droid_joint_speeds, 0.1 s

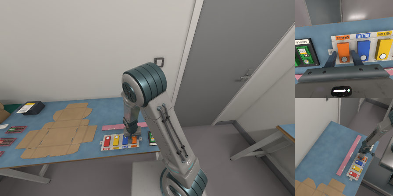R joints -42 29 -3 134 5 17 32, 337 227 34, 0 0 -100, -4 100 0, 48. Torso joints 537. Base. Camera 7 146 734, 73 -4 -68, -5 -100 0

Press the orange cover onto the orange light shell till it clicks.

[-0.08, -0.48, -0.09, -0.04, -0.07, 0.52, 0.07, 0.43, 0.001, 0.000, 0.000, 0.00]
